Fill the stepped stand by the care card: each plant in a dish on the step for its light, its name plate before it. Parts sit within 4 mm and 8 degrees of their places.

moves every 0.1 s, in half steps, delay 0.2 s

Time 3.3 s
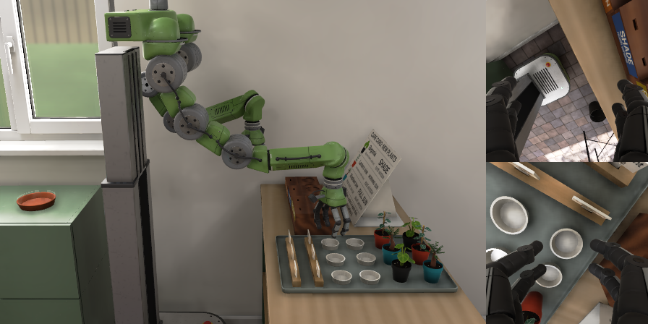C518 R572681625500600500451500587061t518461646i518538647m482538647r482462647e495614628 L509655715500600500586500449126t518574647i518426647m482426647r482574647e436611730

R498550499
R496542499
R497524500501500498500
hold
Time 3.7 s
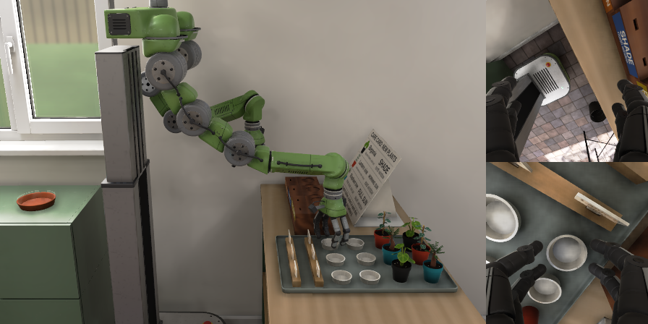C518 R572691625499600500451500587061t518461646i518538647m482538647r482462647e497611628 L509655715500600500586500449126t518574647i518426647m482426647r482574647e436611730

R498502499
hold
hold
Rt500503500i500497500m500497500r500503500
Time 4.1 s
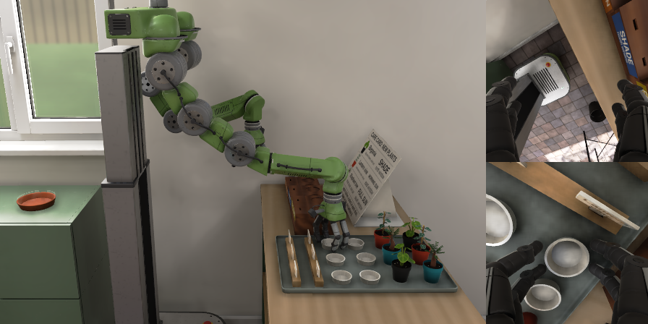C518 R572693625500600500451500587061t518461646i518538647m482538647r482462647e497611627 L509655715500600500586500449126t518574647i518426647m482426647r482574647e436611730

R499500502t500508500i500492500m500492500r500508500
Rt500512500i500488500m500488500r500512500
Rt500512500i500488500m500488500r500512500
Rt500512500i500487500m500487500r500513500
R497496500t500502499i500495499m500495499r500504499
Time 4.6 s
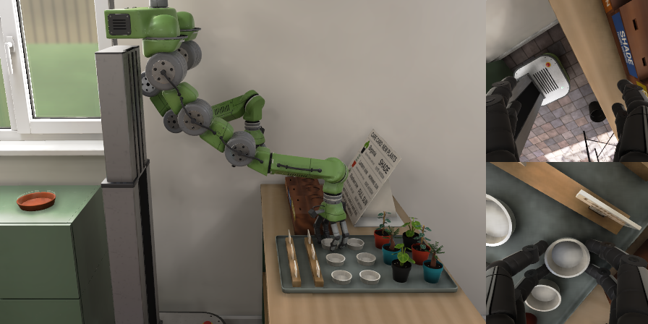C518 R572693625500600500451500587044t518470647i518530647m482530647r482471647e497611627 L509655715500600500586500449126t518574647i518426647m482426647r482574647e436611730

R497486500t500506497i500488496m500489496r500510496
R497472500t500511496i500482494m500482494r500516494
R497452498500506500500t500513496i500482494m500482494r500518494
R492436491500512497500m500484495
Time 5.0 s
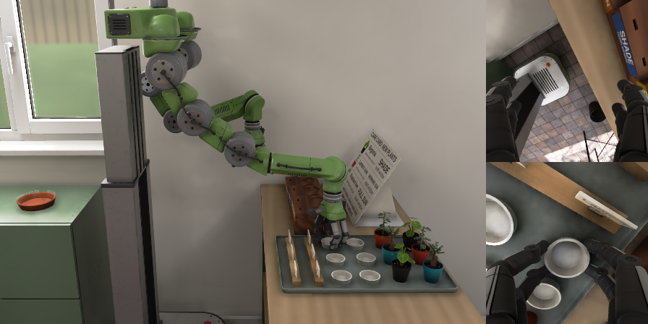C518 R572690625500600500451500587042t519471646i518528647m482528647r482471647e497611627 L509655715500600500586500449126t518574647i518426647m482426647r482574647e436611730

R484420482500520497500
R474416472500526500500
R474420469500526503500
R474430472500524503500
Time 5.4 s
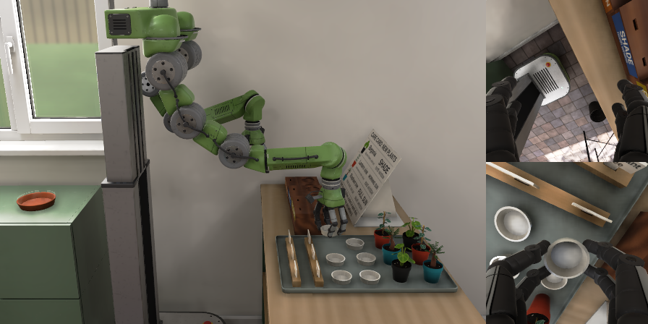C518 R570675621502600500463501593041t519472646i518528646m482528646r482472646e491613626 L509655715500600500586500449126t518574647i518426647m482426647r482574647e436611730

R479442475500520503500
R482456481500516503500
R487470487500512503500
R491482493499508502500
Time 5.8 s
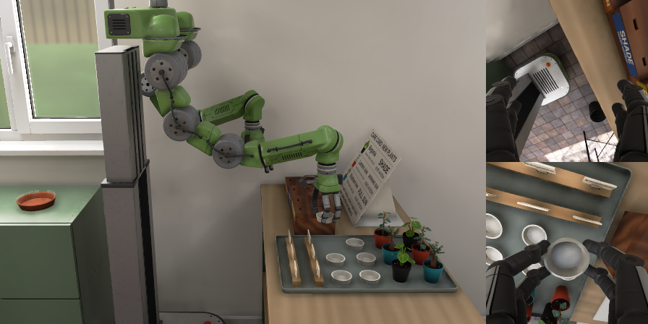C518 R565663616501600500476500597041t519472646i518528646m482528646r482472646e488612624 L509655715500600500586500449126t518574647i518426647m482426647r482574647e436611730

R494492498
hold
hold
hold
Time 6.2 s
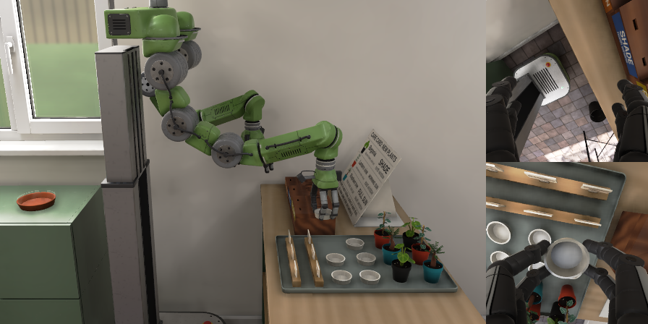C518 R564661615501600500480500598041t519472646i518528646m482528646r482472646e488611624 L509655715500600500586500449126t518574647i518426647m482426647r482574647e436611730

B501499504
B504496517
R498498499 B508493534
B511490550
L501500498 B514487562
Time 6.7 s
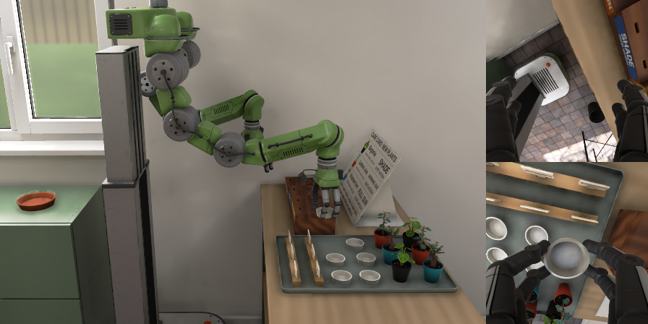C518 R567661619501600500477500597041t519472646i518528646m482528646r482472646e490611625 L509655717500600500588500452126t518574647i518426647m482426647r482574647e435611730

B516486569
B516486569
B514487563
R496496502500500500500 B511489552
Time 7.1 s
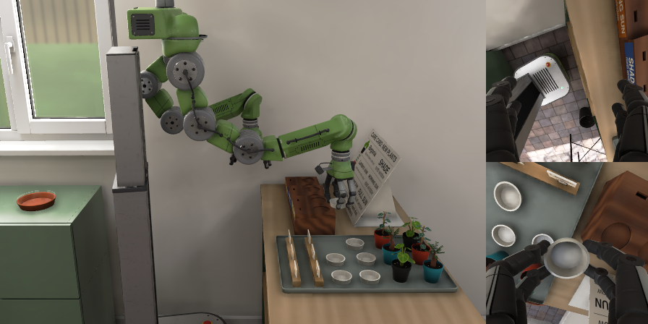C518 R584661643500600500458500591041t519472646i518528646m482528646r482472646e507611634 L507655727500600500596500470126t518574647i518426647m482426647r482574647e432611725

B508492536
B504496518
B501499509
B498499513
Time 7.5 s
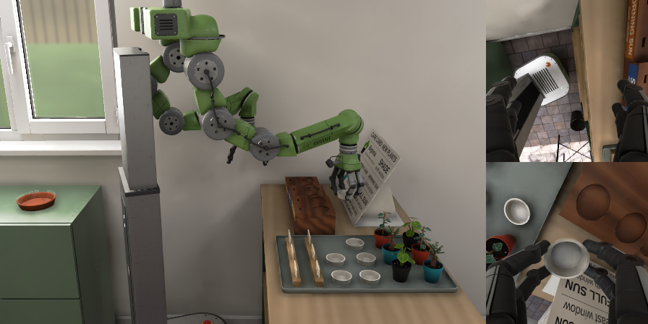C518 R590661658500600500448500585041t519472646i518528646m482528646r482472646e515611640 L504655733500600500598500481126t518574647i518426647m482426647r482574647e430611722

B497496524
B496494536
B496492547
B495491557
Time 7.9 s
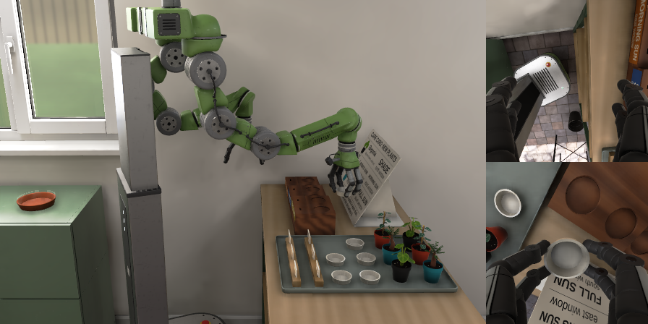C518 R590661666500600500443500582041t519472646i518528646m482528646r482472646e517611644 L499655736500600500599500488126t518574647i518426647m482426647r482574647e426611720

B494489566
B493488572
B493488577
Ri501484495m501484495r501517495 B493487580
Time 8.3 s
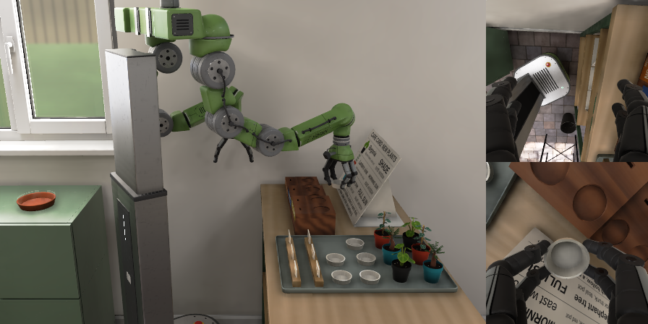C518 R588661689500600500429500570041t519472646i518528646m482528646r482472646e519611654 L486655741500600500600500506126t518574647i518426647m482426647r482574647e416611713

Rt499511497i501484495m501484495r501517495 B493487583
Ri501484495m501484495r501517495 B493487583
Ri501484495m501484495r501517495 B493487581
Ri501484496m501484496r501517496 B493487577
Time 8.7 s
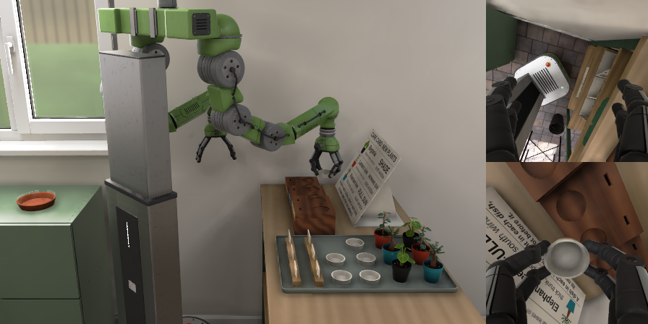C518 R578661718500600500414500551041t519472646i518528646m482528646r482472646e520611668 L467655745500600500596500529126t518574647i518426647m482426647r482574647e406611701

Ri501484496m501484496r501517496 B493488572
Ri501484496m501484496r501517495 B494490565
Ri501484496m501484496r501517495 B495491556
Ri501484496m501484496r501517495 B496493547
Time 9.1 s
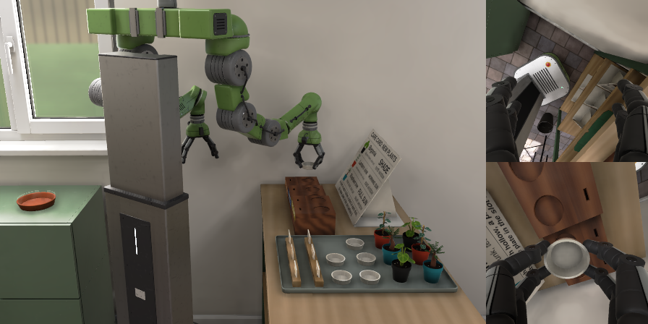C518 R564661741500600500405500532041t519472646i518528646m482528646r482472646e518611681 L450655744500600500588500548126t518574647i518426647m482426647r482574647e400611689

Ri501484495m501484495r501517495 B496495536
Ri501483495m501484495r501517495 B497496525
Ri501483496m501484496r501517496 B499498513
Ri501484496m501484496r501517496
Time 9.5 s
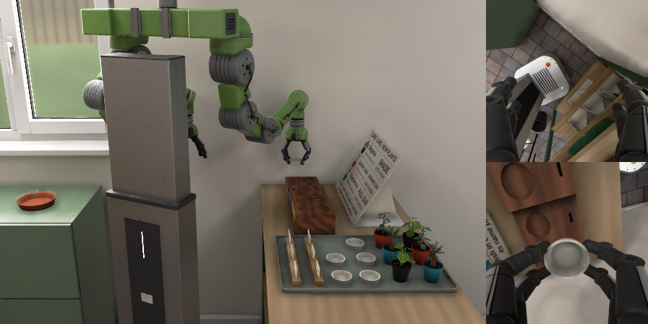C518 R555661752500600500403500522041t519472646i518528646m482528646r482472646e516611686 L442655743500600500582500557126t518574647i518426647m482426647r482574647e397611683

Ri501484496m501484496r501517496
Ri501484496m501484496r501517495
Ri502484496m502484496r502517495
Ri502484496m502484496r502517495
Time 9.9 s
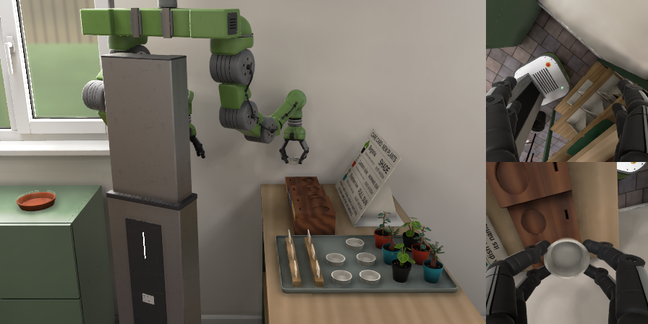C518 R554661753500600500402500521041t519472646i518528646m482528646r482472646e515611687 L440655743500600500581500558126t518574647i518426647m482426647r482574647e397611681

Ri502483496m502484496r502517496
Ri502483496m502484496r502517496
Ri502483495m502484495r502517495
Ri502483495m502484495r502517495
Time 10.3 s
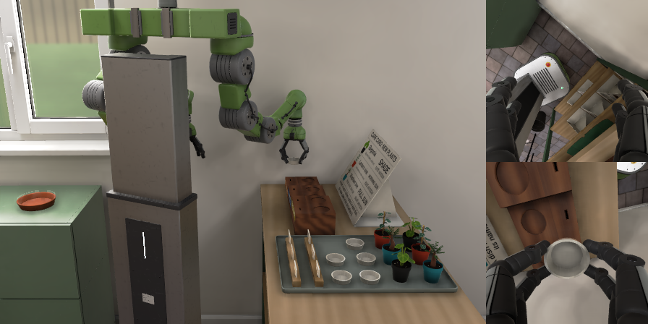C518 R554661753500600500402500521041t519472646i518528646m482528646r482472646e515611687 L440655743500600500581500558126t518574647i518426647m482426647r482574647e397611681

Ri502484495m502484495r502517495
R498500499i502484496m502484496r502517495 L498500499
R498510499i502484496m502484496r502517495e502512501 L498510499e502512501
R500526497i502484496m502484496r502517495e502528501 L500528497e502528501
R500542497i502484496m502484496r502517496e500542500 L500544497e500542500
R498548499i502484496m502484496r502517496e500546500 L498550499e500548500
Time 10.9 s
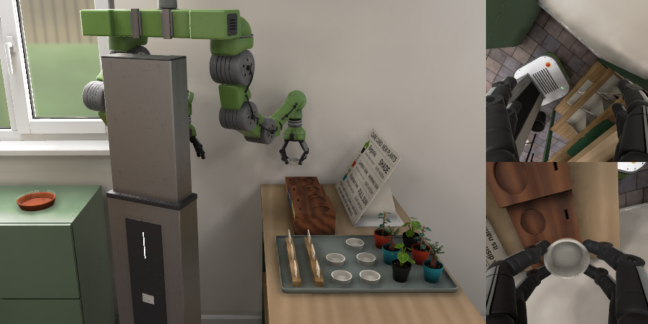C518 R554664753500600500402500521041t519472646i518528646m482528646r482472646e515614687 L440658743500600500581500558126t518574647i518426647m482426647r482574647e397614681

R498550499i502484496m502484496r502517496e500548500 L498550499e502550501
R498540499i502484496m502484496r502517495e502546501 L498540499e502546501
R500524497i502484496m502484496r502517495e502532501 L498524499e502530501
Ri502484496m502484496r502517495
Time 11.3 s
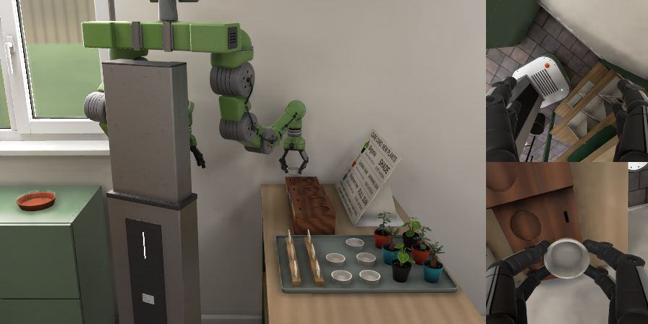C518 R554674753500600500402500521041t519472646i518528646m482528646r482472646e515624687 L440668743500600500581500558126t518574647i518426647m482426647r482574647e397624681

Ri502484496m502484496r502517496
Ri502484496m502484496r502517496
Ri502484496m502484496r502517496
Ri502484496m502484496r502517495
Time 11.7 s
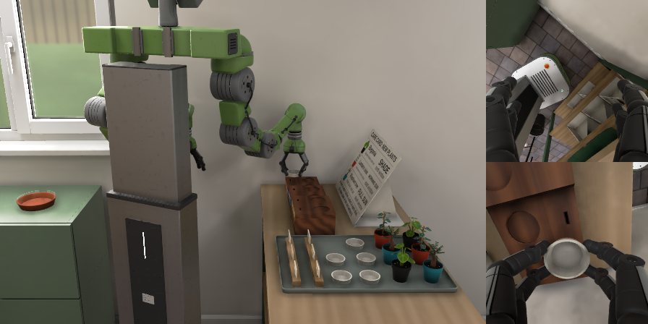C518 R554675753500600500402500521041t519472646i518528646m482528646r482472646e515625687 L440669743500600500581500558126t518574647i518426647m482426647r482574647e397625681

R503496502500502500500i502484496m502484496r502517495
R513492506500508500500i502484496m502484496r502517495
R527486511500514500500i502484496m502484496r502517495
R544482519500522500500i502484496m502484496r502517496
R554486525500526500500i502484496m502484496r502517496
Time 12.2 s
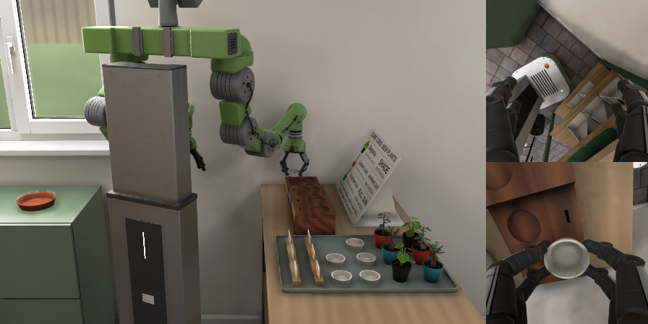C518 R556674754500600500403500524041t519472646i518528646m482528646r482472646e517624689 L440669743500600500581500558126t518574647i518426647m482426647r482574647e397625681

R559500529500528500500i502484496m502484496r502517496
R550510527501526498500i502484496m502484496r502517495
R538516523501522498500i502484496m502484496r502517495
R523518516501516498500i502484496m502484496r502517495
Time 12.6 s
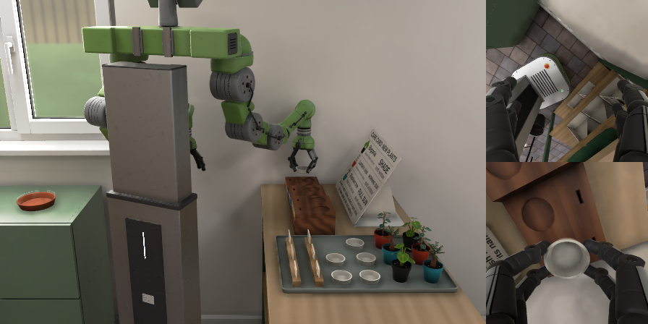C518 R566673759499600499408500539041t519472646i518528646m482528646r482472646e523619695 L440669743500600500581500558126t518574647i518426647m482426647r482574647e397625681

R513512510501510498500i502484496m502484496r502517495
R506506505i502484496m502484496r502517495
R502502501i502484496m502484496r502517495
Ri502484496m502484496r502517496
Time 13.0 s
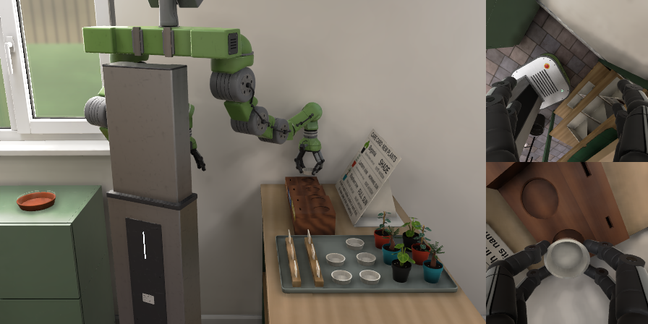C518 R572677763500600499414500551041t519472646i518528646m482528646r482472646e528614700 L440669743500600500581500558126t518574647i518426647m482426647r482574647e397625681

Ri502484496m502484496r502517496
Rt499512497i502484496m502484496r502517495
R495502496i502484496m502484496r502517495
R489514494502502501500i502484496m502484496r502517495
